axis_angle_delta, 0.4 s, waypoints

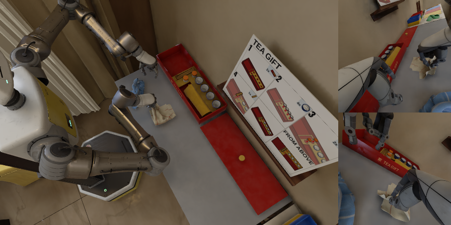R 498 -26 78, 3 0 -100, 98 -18 3, 0, tips 17 42 133, 18 58 134, 7 49 68, -11 46 60. L 576 115 143, -12 -12 -98, -71 70 0, 31, tips 13 -18 134, 16 -83 136, 7 -47 80, -11 -44 71. Base. Camera 402 -562 1169, 14 37 -92, 88 -48 -6

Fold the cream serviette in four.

right position: 0.0 0.0 0.5; rotation: -0.08 0.11 0.99 0.5; gripper: 0.0; thumb: 0.1 1.4 -0.5; index: 0.2 -1.2 -0.5; middle: 0.0 0.0 0.0; ring: 0.0 0.0 0.0
left position: 0.0 0.0 0.0; gripper: 3.1; thumb: 0.0 0.0 0.0; index: 0.0 0.1 0.0; middle: 0.0 0.0 0.0; ring: 0.0 0.0 -0.1
base: 0.0 0.0 0.0
